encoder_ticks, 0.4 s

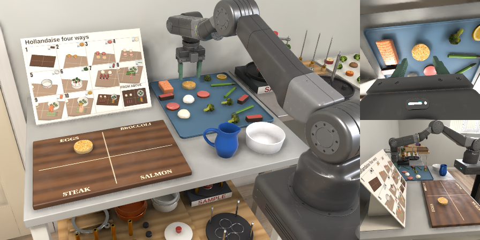R joints -9 79 23 0 79 9, 815 58 64, -1 0 -100, 0 -100 0, 67. Torso joints 517. Base. Camera -384 551 696, 78 -30 -55, -34 -94 3
1942,2942,2311,2050,2945,2154,67,517,0,0,2048

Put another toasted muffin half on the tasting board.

1948,2962,2281,2049,2952,2149,67,517,0,0,2048
